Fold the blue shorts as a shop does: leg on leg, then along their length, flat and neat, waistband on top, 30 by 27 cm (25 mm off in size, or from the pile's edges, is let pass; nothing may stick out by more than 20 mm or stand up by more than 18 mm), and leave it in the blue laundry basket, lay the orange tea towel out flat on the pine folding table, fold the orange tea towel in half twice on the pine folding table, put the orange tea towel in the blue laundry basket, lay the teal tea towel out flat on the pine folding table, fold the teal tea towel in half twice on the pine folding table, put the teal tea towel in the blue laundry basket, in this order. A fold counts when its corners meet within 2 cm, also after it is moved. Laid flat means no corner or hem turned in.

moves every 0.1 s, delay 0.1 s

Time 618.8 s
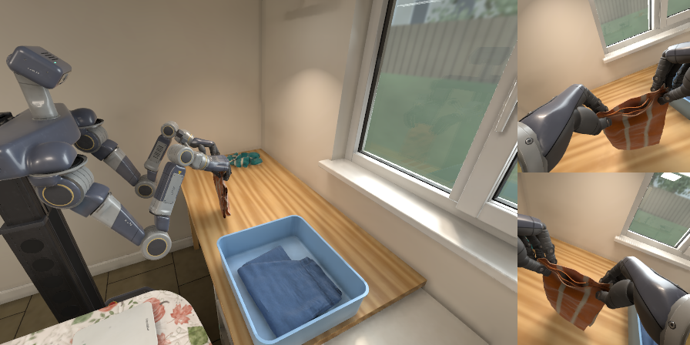C527 R461616467506589544588474540000t515536625i522552626m501550626r487547622l472549609e412643396 L448616495538590476412526460000t515463625i521449626m505447627r487453622l473451610e367644489

hold
hold
hold
R503493498500500501500 L503493497
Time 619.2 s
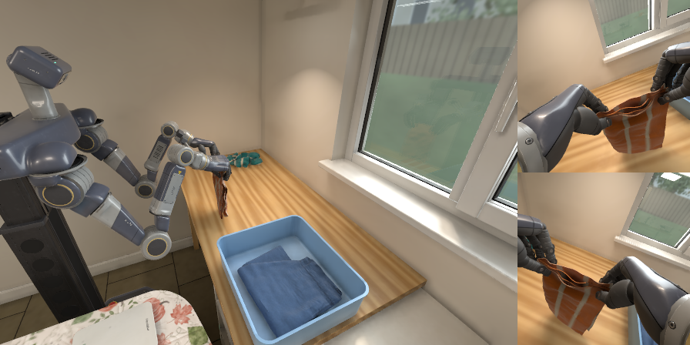C527 R461616467506589544588474540000t515536625i522552626m501550626r487547622l472549609e412643396 L448616495538590476412526460000t515463625i521449626m505447627r487453622l473451610e367644489

R507487495 L508487495500500501500
R511483493499500501500 L511483494499500501500
R513481492 L513481493499500501500
R513480491 L514479492
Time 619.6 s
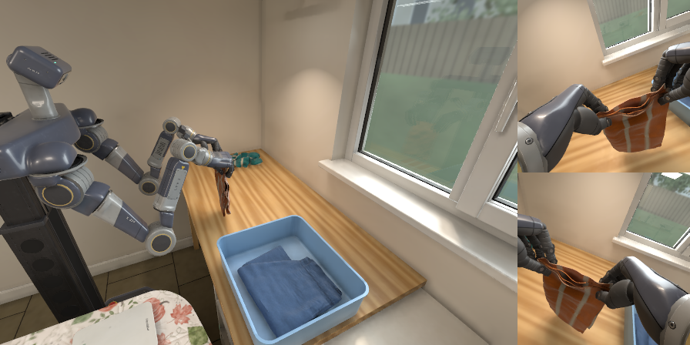C527 R465609464505590543588476540000t515536625i522552626m501550626r487547622l472549609e418637397 L453610493536590475412524459000t515463625i521449626m505447627r487453622l473451610e374638489

R515480491500500501500 L515480490500500501500
R517481490 L516482489
R519484489499500501500 L517484488499500501500
R521487487499497501500 L518487486499497501500
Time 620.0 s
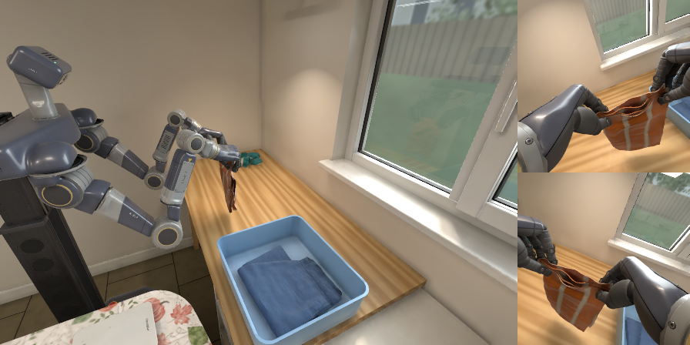C527 R473602459503590543588477541000t515536625i522552626m501550626r487547622l472549609e425630397 L460602488534590475411522459000t515463625i521449626m505447627r487453622l473451610e382630488

R522489487500494501500 L519489485500494500500
R524491486500493500500 L519490483500492500500
R525491486500492499500 L519491482500492500500
R525491486500492500500 L519492482500492499500
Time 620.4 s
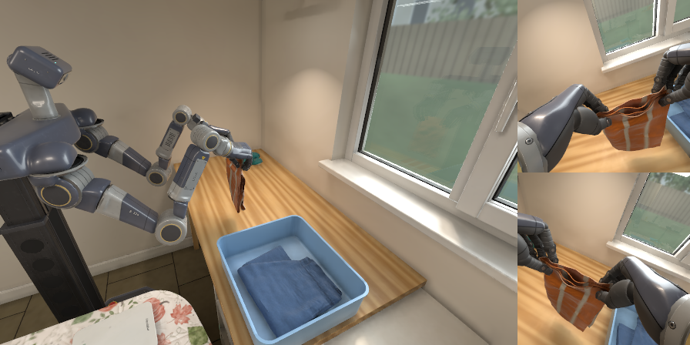C527 R484598453498590543584478550000t515536625i522552626m502550626r487547622l472549609e431623394 L469598480536591478416521450000t515463625i521449626m505447627r487453622l473451610e387623483

R525492485500493500500 L519492481500492499500
R525493485500493500500 L519493481500493500500
R525494486500493500500 L518494481500493500500
R525495487500494500500 L517495481499493500500
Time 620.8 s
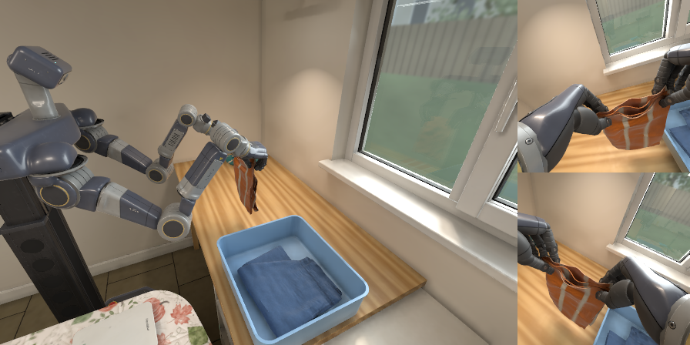C527 R496595446493590542578479559000t515536625i522552626m502550626r487547622l472549609e436615391 L478595472538591482422521441000t515463625i521449626m505447627r487453622l473451610e391616477

R524496487500494500500 L516496481499494500500
R522497487499495500500 L515497482500494500500
R520497489499495499500 L513497484500495500500
R517498491500495499500 L511498485500496499500
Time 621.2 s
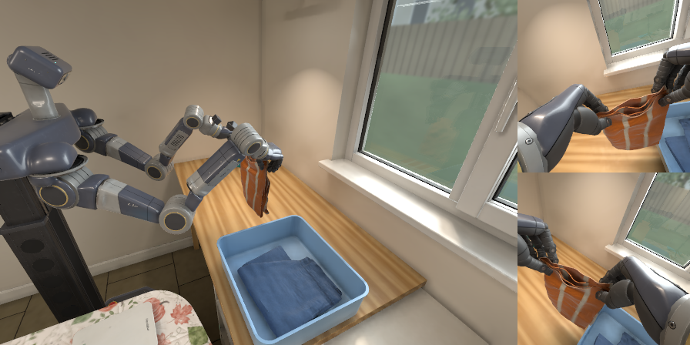C527 R506594440489591540572480566000t515536625i522552626m502550626r487547622l472549609e440606389 L486594464539591485428520434000t515463625i521449626m505447627r487453622l473451610e394609472

R514498492500497500500 L509499488500496499500
R508498495500499500500 L504499494
L500499499
hold
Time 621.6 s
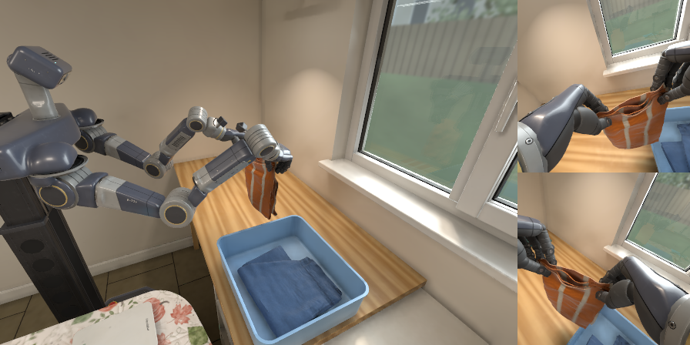C527 R511594438487591540570479568000t515536625i522552626m502550626r487547622l472549609e441601388 L489594460540591487430521431000t515463625i521449626m505447627r487453622l473451610e395606469

hold
hold
hold
hold
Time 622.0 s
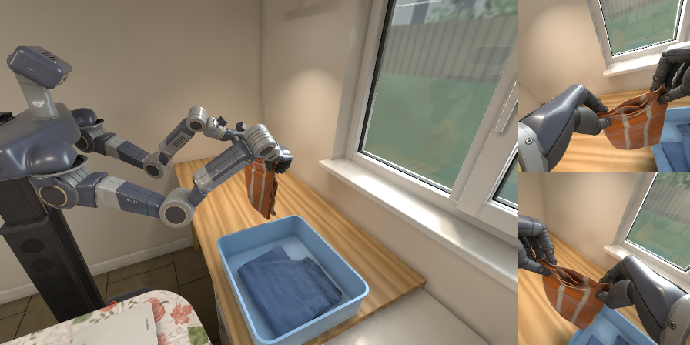C527 R511594438487591540570479568000t515536625i522552626m502550626r487547622l472549609e441601388 L489594460540591487430521432000t515463625i521449626m505447627r487453622l473451610e395606469

R497499501 L498498501
hold
hold
hold
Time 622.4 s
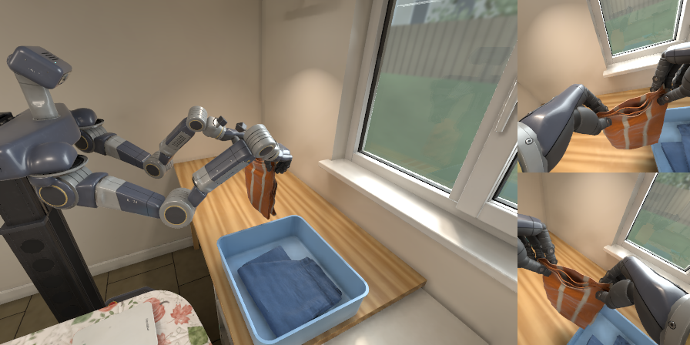C527 R510594438487591540570479568000t515536625i522552626m502550626r487547622l472549609e441601388 L489594460540591487430521432000t515463625i521449626m505447627r487453622l473451610e395606469

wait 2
B502500497
B509499490
R499499500500499500500 B520498480
B529498469
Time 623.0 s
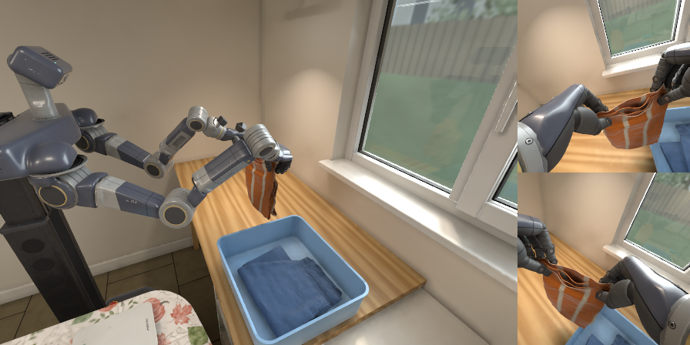C527 R511593436488591540571479567000t515536625i522552626m502550626r487547622l472549609e442601387 L490593459540590486429521433000t515463625i521449626m505447627r487453622l473451610e397606469

B537497460
B543496455
B546495451
R497498500 B546495449
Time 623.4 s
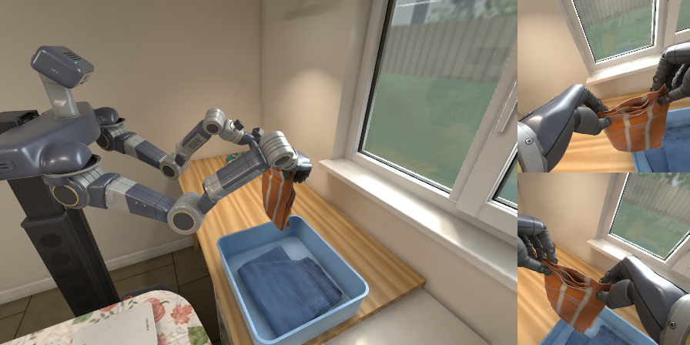C527 R530594417493591542579480558000t515536625i522552626m502550626r487547622l472549609e455601376 L511594443538591481421521442000t515463625i521449626m505447627r487453622l473451610e423606464

L496498499500500500500 B545495451
B542495455
B536496461
B529497468
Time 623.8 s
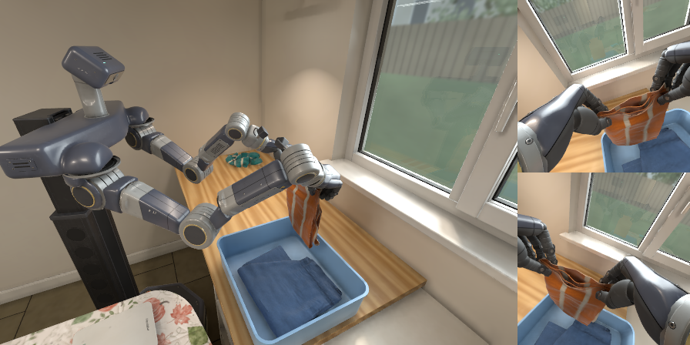C527 R545594393499591542587479546000t515536625i522552626m501550626r487547622l472549609e464601364 L530594421534591476413521455000t515463625i521449626m505447627r487453622l473451610e445606456

B520498478
B510499489
hold
hold
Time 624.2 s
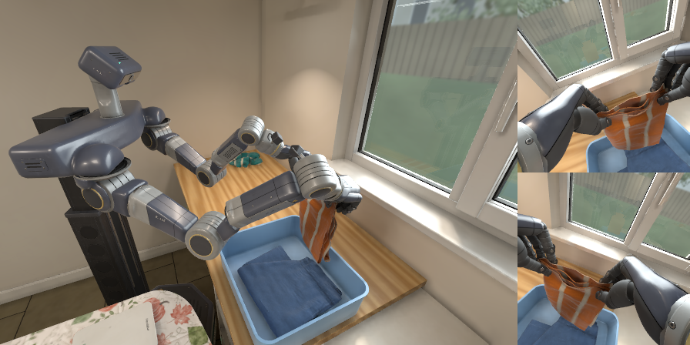C527 R550594383501591542589480541000t515536625i522552626m501550626r487547622l472549609e467601360 L537594411533591474411521460000t515463625i521449626m505447627r487453622l473451610e451606453

hold
hold
hold
hold
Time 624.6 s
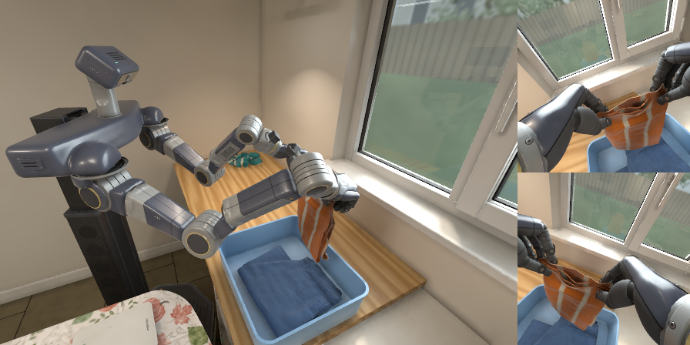C527 R549594384502591542589479541000t515536625i522552626m501550626r487547622l472549609e467601360 L536593412533591474411521460000t515463625i521449626m505447627r487453622l473451610e451606453

hold
hold
hold
hold
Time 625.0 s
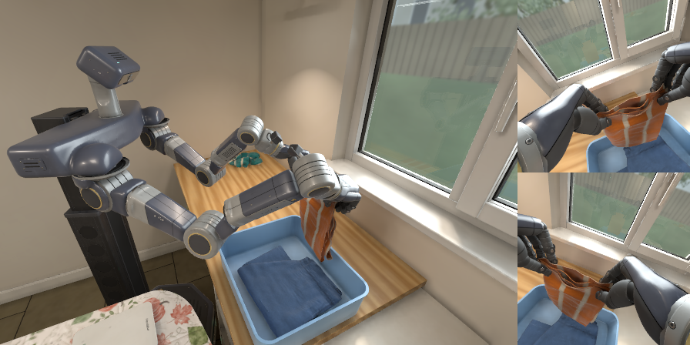C527 R549594384502591542589479541000t515536625i522552626m501550626r487547622l472549609e467601360 L536593412533591474411521460000t515463625i521449626m505447627r487453622l473451610e451606453

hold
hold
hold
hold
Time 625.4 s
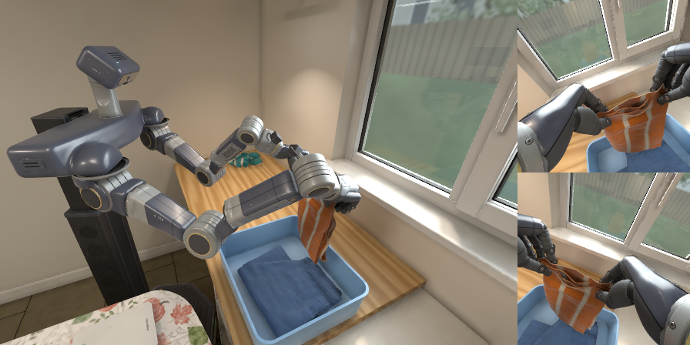C527 R549594384502591542589479541000t515536625i522552626m501550626r487547622l472549609e467601360 L536594412533591474411521460000t515463625i521449626m505447627r487453622l473451610e451606453

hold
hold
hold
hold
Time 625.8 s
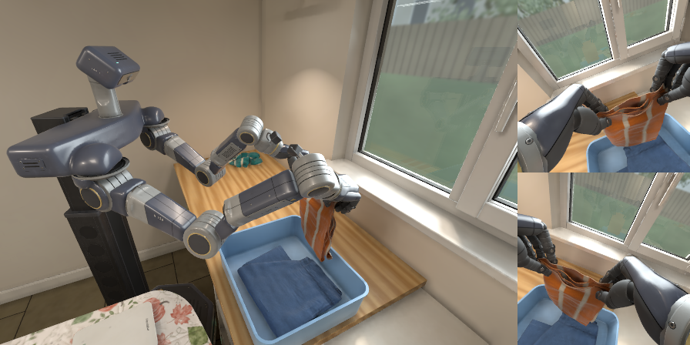C527 R549594384502591542589479541000t515536625i522552626m501550626r487547622l472549609e467601360 L536594412533591474411521460000t515463625i521449626m505447627r487453622l473451610e451606453

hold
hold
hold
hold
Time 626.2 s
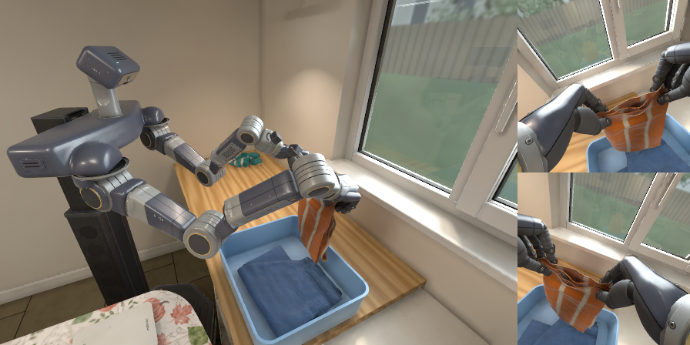C527 R549594384502591542589479541000t515536625i522552626m501550626r487547622l472549609e467601360 L536594412533591474411521460000t515463625i521449626m505447627r487453622l473451610e451606453

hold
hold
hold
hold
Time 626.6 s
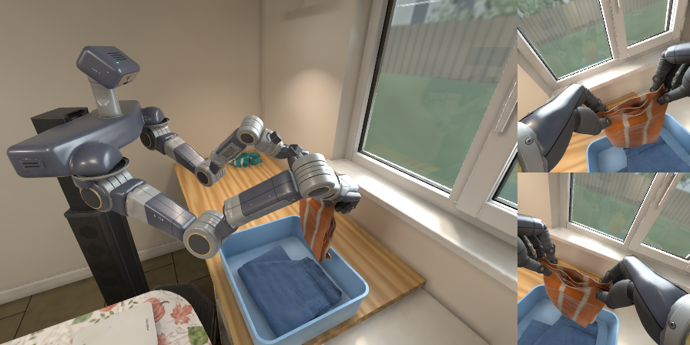C527 R549594384502591542589479541000t515536625i522552626m501550626r487547622l472549609e467601360 L536594412533591474411521460000t515463625i521449626m505447627r487453622l473451610e451606453

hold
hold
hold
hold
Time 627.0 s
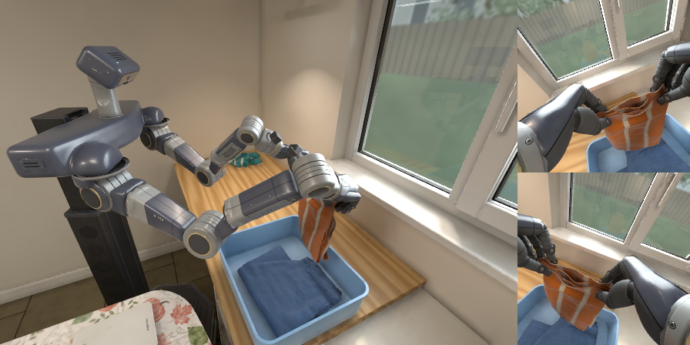C527 R549594384502591542589479541000t515536625i522552626m501550626r487547622l472549609e467601360 L536594412533591474411521460000t515463625i521449626m505447627r487453622l473451610e451606453

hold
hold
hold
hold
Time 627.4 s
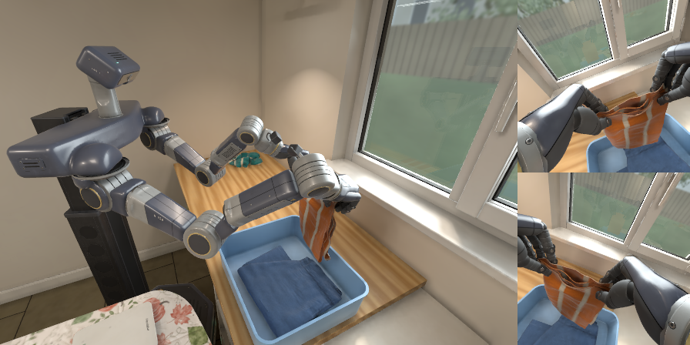C527 R549594384502591542589479541000t515536625i522552626m501550626r487547622l472549609e467601360 L536594412533591474411521460000t515463625i521449626m505447627r487453622l473451610e451606453

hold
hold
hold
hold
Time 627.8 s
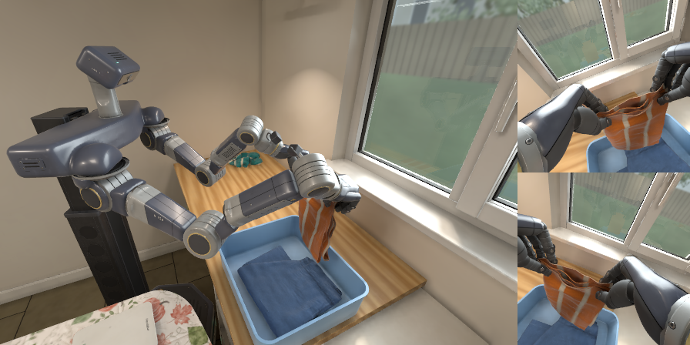C527 R549594384502591542589479541000t515536625i522552626m501550626r487547622l472549609e467601360 L536594412533591474411521460000t515463625i521449626m505447627r487453622l473451610e451606453

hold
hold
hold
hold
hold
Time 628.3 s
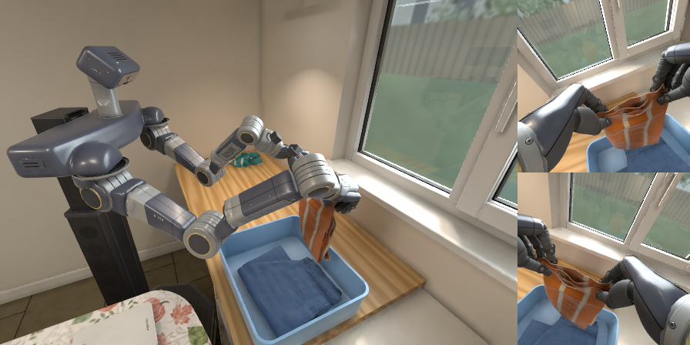C527 R549594384502591542589479541000t515536625i522552626m501550626r487547622l472549609e467601360 L536594412533591474411521460000t515463625i521449626m505447627r487453622l473451610e451606453

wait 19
R501501501 L501502501
R503504502 L503504502
R505506502 L505506502
R506507502500500499500 L505507502
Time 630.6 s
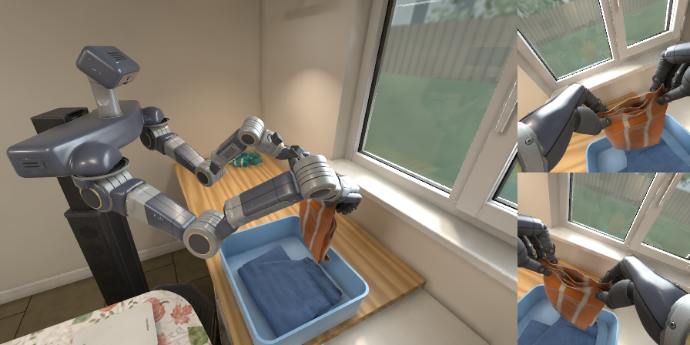C527 R550595384502591542589479541000t515536625i522552626m501550626r487547622l472549609e467601361 L538595412533591474411521460000t515463625i521449626m505447627r487453622l473451610e451606453

R506507501 L506508502500500499500
R505508501 L506509502
R506509502 L506510502
R507510502500500499500 L506510501
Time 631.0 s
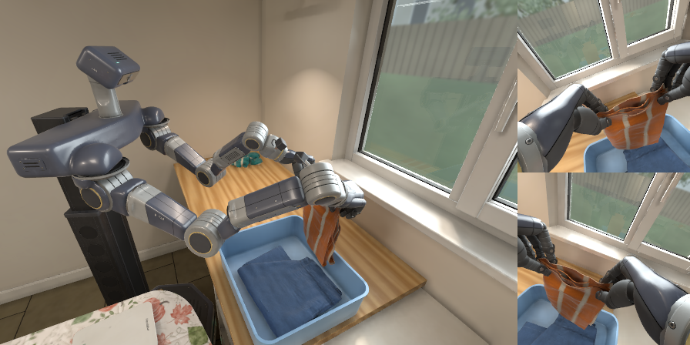C527 R554599384502591542589479541000t515536625i522552626m501550626r487547622l472549609e467601362 L541599412534591474411521460000t515463625i521449626m505447627r487453622l473451610e451608454

R507511501 L507511501500500499500
R506512501 L507512502
R506512502500501499500 L506512501
R506512502 L505512501500500499500
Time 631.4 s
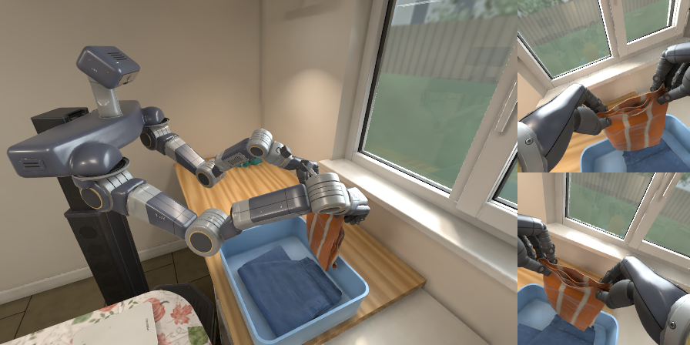C527 R558605384503590543589478541000t515536625i522552626m501550626r487547622l472549609e467601362 L545604412534590474411522460000t515463625i521449626m505447627r487453622l473451610e451609455

R505512501 L506513501
R505512501500500499500 L506513501
R506513501 L506513501501500499500
R505513501 L505513501
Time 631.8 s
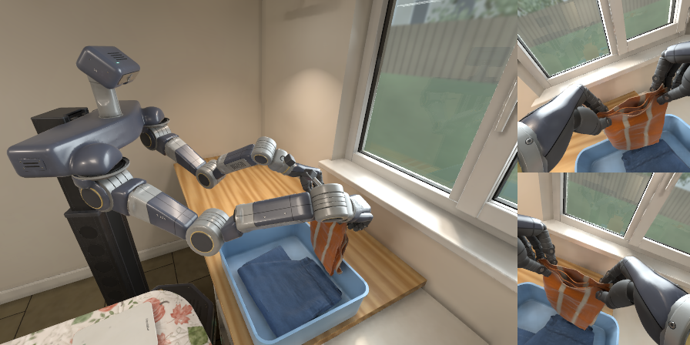C527 R561611384504590543588477541000t515536625i522552626m501550626r487547622l472549609e467601363 L548611412535590474411523460000t515463625i521449626m505447627r487453622l473451610e451611456

R504512500500500499500 L504513501
R502512500 L502512501
R500512501 L501512501500500499500
R499511502501500499500 L500511502
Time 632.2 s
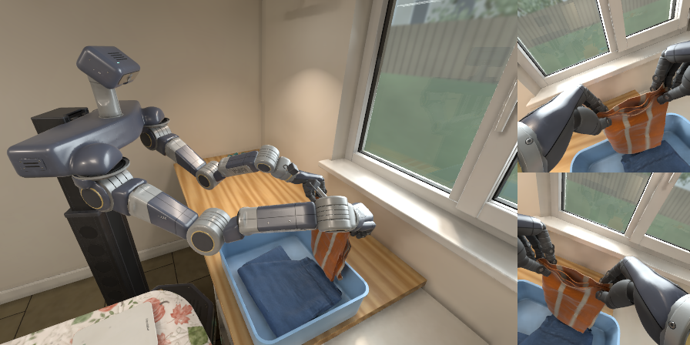C527 R563617383504590543588476541000t515536625i522552626m501550626r487547622l472549609e467602364 L550617412536590475412524460000t515463625i521449626m505447627r487453622l473451610e450613457

R499510501 L499510502500500499500
R498509501500500499500 L498509501
R498508501 L498509501501500499500
R498507501500500499500 L498507501
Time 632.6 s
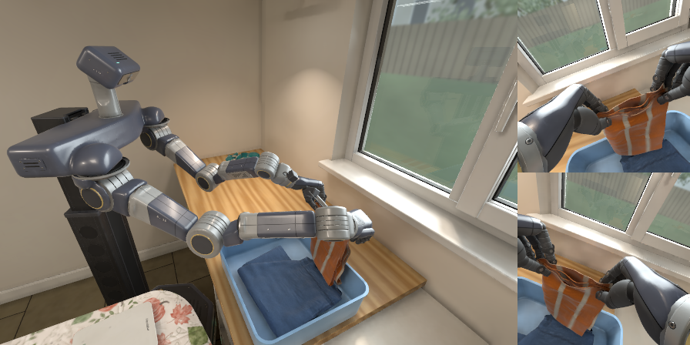C527 R563622384505590544588475540000t515536625i522552626m501550626r487547622l472549609e467605364 L550622412537590475412525460000t515463625i521449626m505447627r487453622l473451610e449616457

hold
hold
hold
hold
